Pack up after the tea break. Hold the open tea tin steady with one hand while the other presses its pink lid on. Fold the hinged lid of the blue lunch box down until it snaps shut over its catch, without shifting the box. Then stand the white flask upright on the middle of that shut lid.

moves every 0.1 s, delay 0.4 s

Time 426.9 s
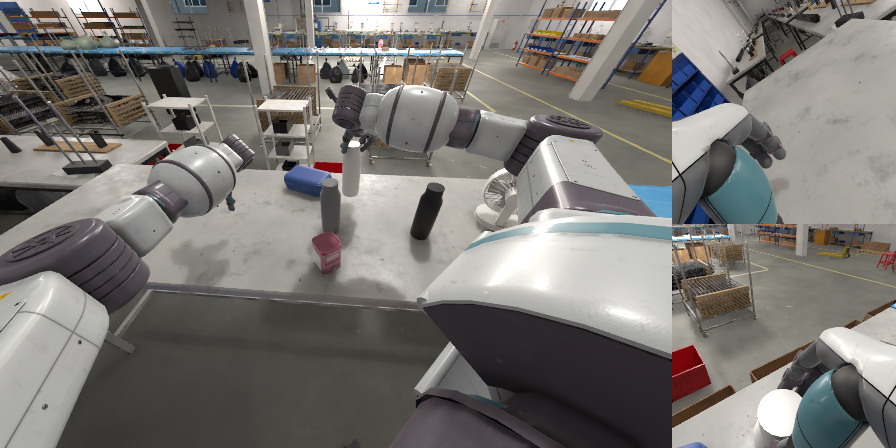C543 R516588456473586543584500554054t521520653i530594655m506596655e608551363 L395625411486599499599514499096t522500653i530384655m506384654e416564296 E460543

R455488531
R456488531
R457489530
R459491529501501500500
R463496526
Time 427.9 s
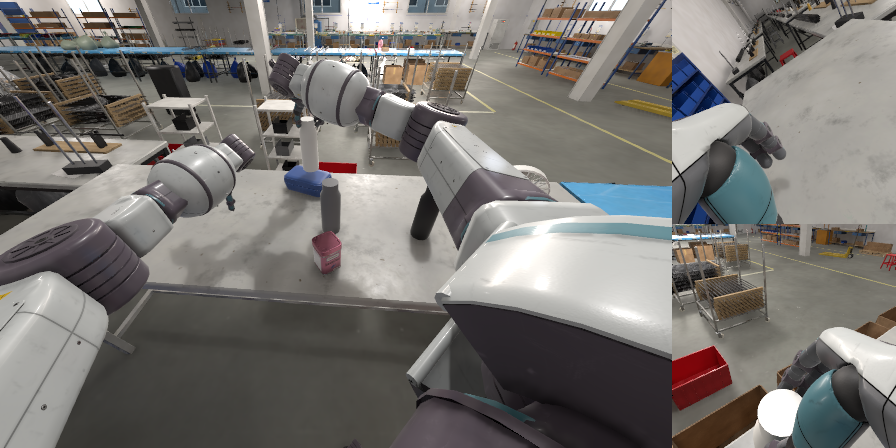C542 R473578487473587542585500553054t521520653i530594655m506596655e554548379 L395624411486599499599514499096t522500653i530384655m506384654e415564296 E460543

R501500499501500501500
hold
L499501499
hold
R501499500
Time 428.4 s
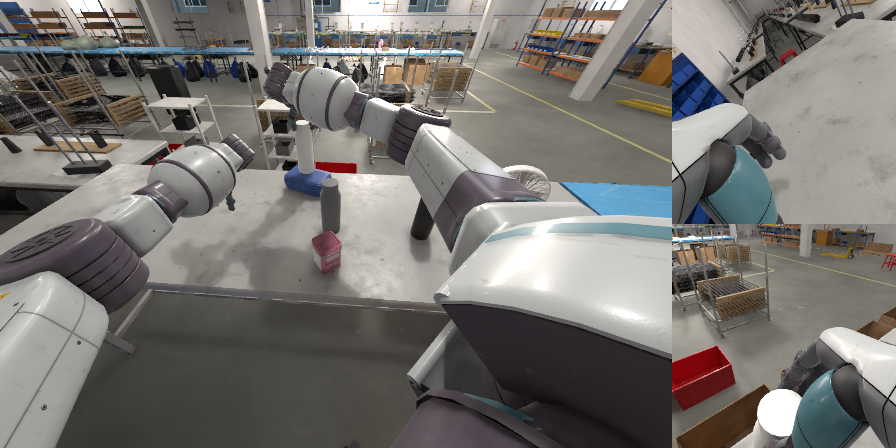C542 R470582489473586543585500553054t522520653i530594655m505595655e550550379 L395624411486599499599514499096t522500653i530384655m506384654e415564296 E460543

R503500500
R504502499499500500500
R505503500498500499500
R504503500
R503503500
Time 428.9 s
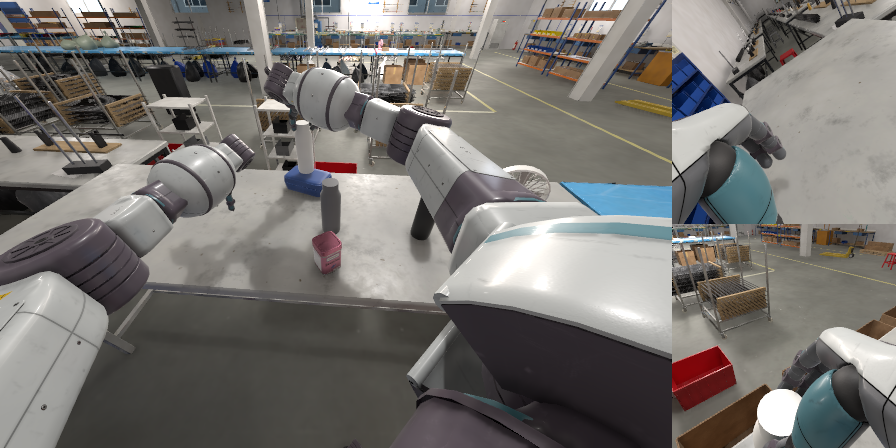C542 R470583489473586544585500553054t522520653i530594655m505595655e551550379 L395624411486599499599514499096t522500653i530384655m506384654e415564296 E460543

R502504499
R501504500
R501505499
R500505499499500500500
R500505499
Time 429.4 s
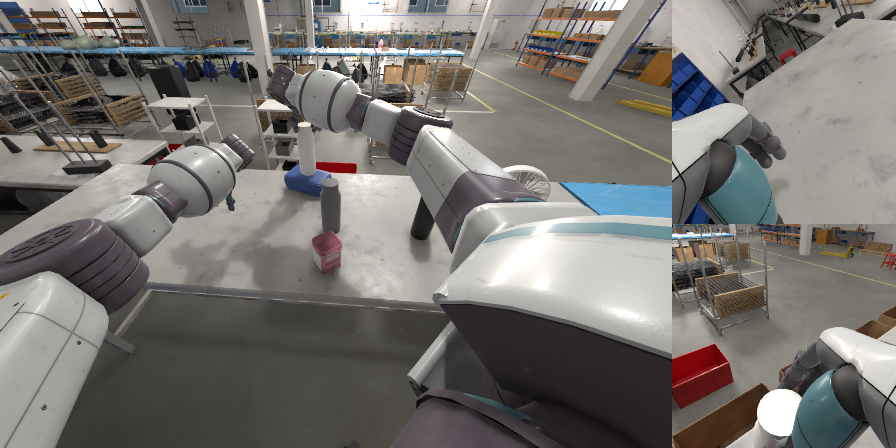C542 R472585489474587542585500553054t522520653i530594655m505595655e552551378 L395625411486599499599514499096t522500653i530384655m506384654e415564296 E460543

R500499499500500500500t501529494
hold
R500499500
R500499501
hold
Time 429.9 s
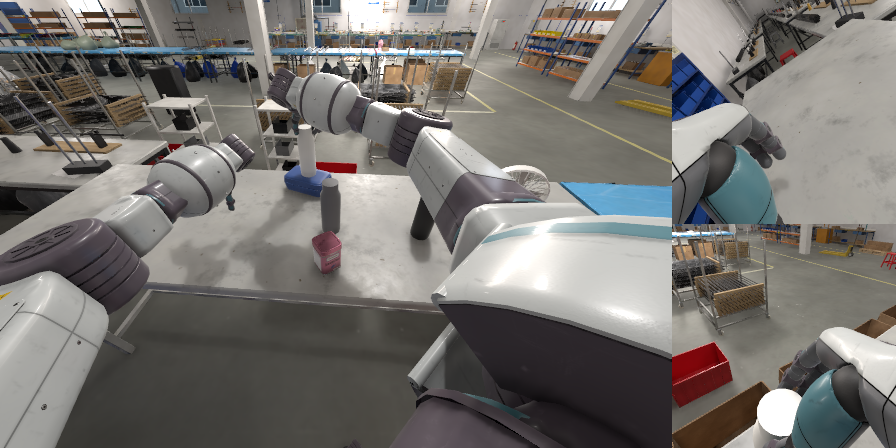C542 R472587489474587542585500553054t522520653i530594655m506595654e552552379 L395624411486599499599514499096t522500653i530384655m506384654e415564297 E460543

hold
Rt501527495i499483497m501491498
R500501500t500512498i500492499m500496499
Rt501500500i501500500m499500500
R500502500t500499500i500501500m500501500
hold
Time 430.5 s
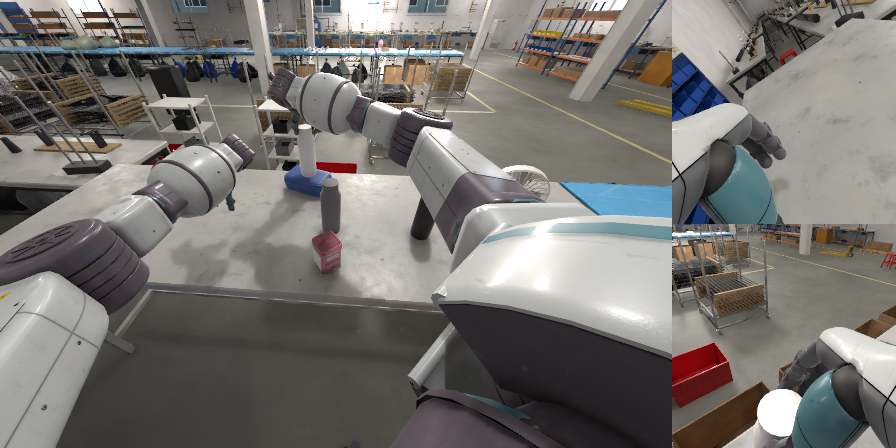C542 R472587489474587542585500553055t522520653i530594655m506595655e552552379 L395624411486599499599514499096t522500653i530384655m506384654e415564296 E460543

R500501499t499500500i499501500m500501500
R501494497t500499500i500502500m500502500
R503485495t499495500i500506500m500506500
R506472492t499492500i500510500m500509500
R508464488t499491500i500511500m500510500
R509458486t500491500i500510500m500510500
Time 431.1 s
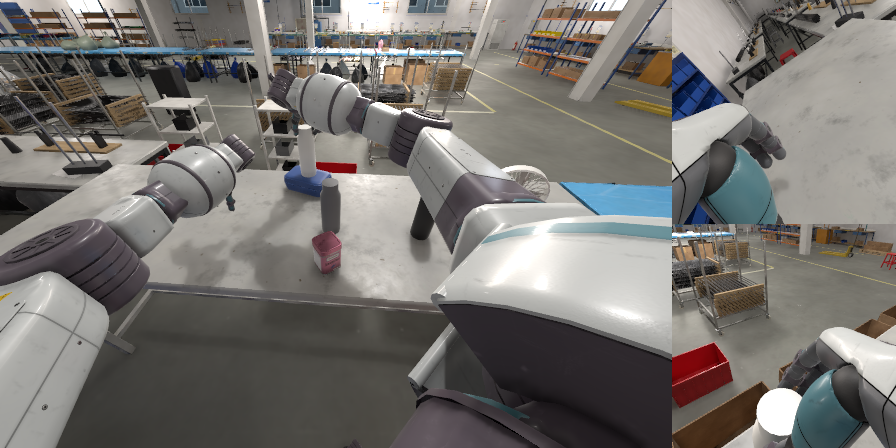C542 R472587488474587542585500553060t522517653i530597655m505597655e552552379 L395625411486599499599514499096t522500653i530384655m506384654e415565296 E460543

R509457486t500490500i500509500m501510500
R508459488t500490500i499509500m501510500
R506465490m500506500
R505471492
R504477493
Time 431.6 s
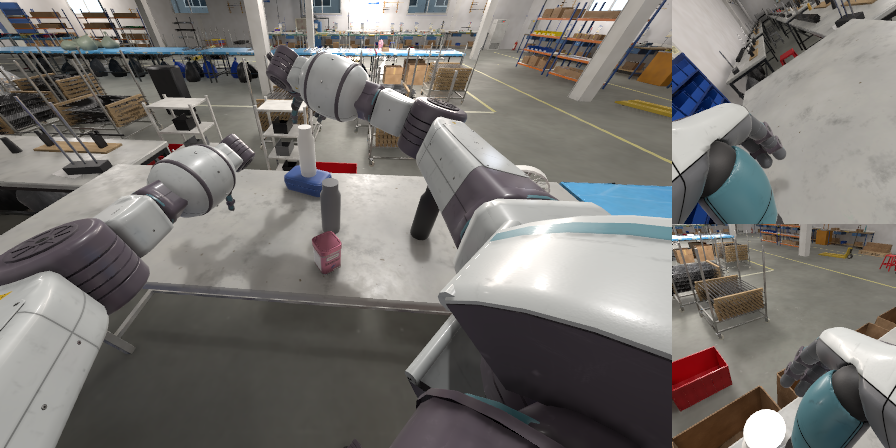C542 R476568483473587542585500553087t521505654i530612655m505612655e558545379 L395624411486599499599514499096t522500653i530384655m506384654e415564297 E460543

R503486496
hold
hold
hold
hold
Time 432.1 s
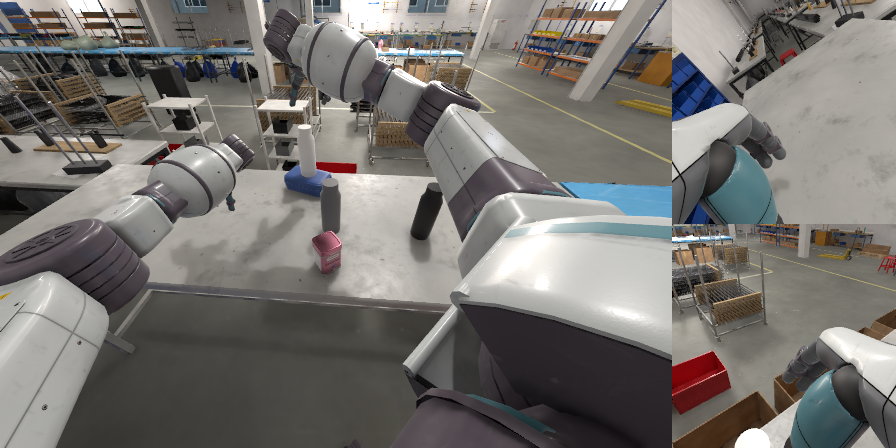C542 R479555479473587542585500553100t521498653i529618655m506618655e561539378 L395624411486599499599514499096t522500653i530384655m506384654e415564297 E460543

hold
hold
hold
hold
hold
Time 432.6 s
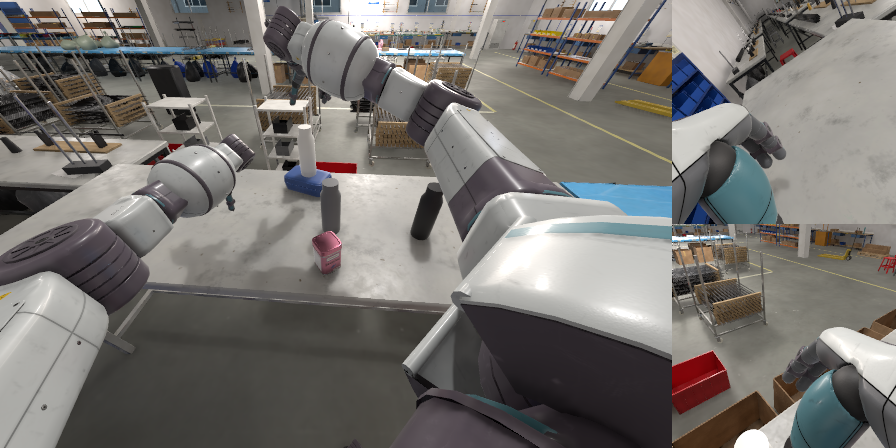C542 R479555479474587542585500553100t521498653i529618655m506618655e561539378 L395624411486599499599514499096t522500653i530384655m506384654e415564296 E460543

hold
hold
hold
hold
hold
hold
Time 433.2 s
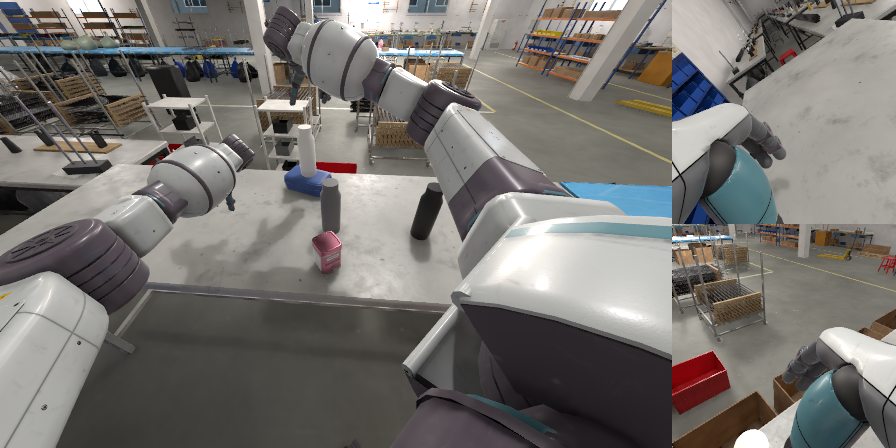C542 R479555479474587542585500553100t521498653i529618655m506618655e561539378 L395624411486599499599514499096t522500653i530384655m506384654e415564296 E460543

hold
hold
hold
hold
hold
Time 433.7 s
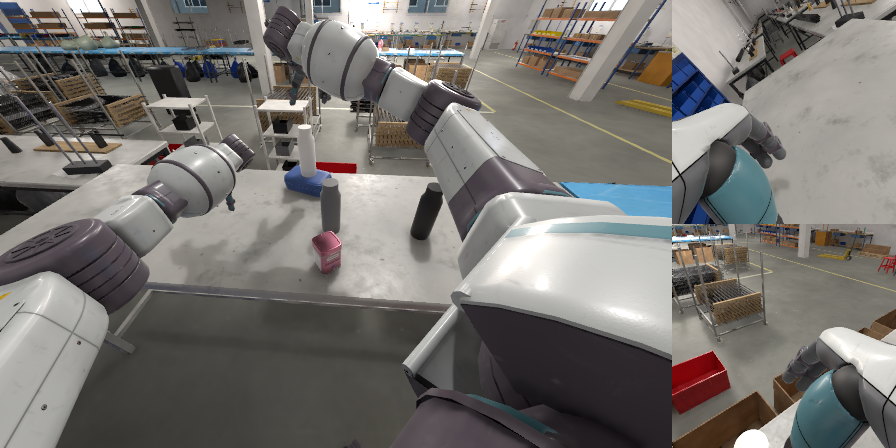C542 R479555479474587542585500553100t521498653i529618655m506618655e561539378 L395624411486599499599514499096t522500653i530384655m506384654e415564296 E460543

done
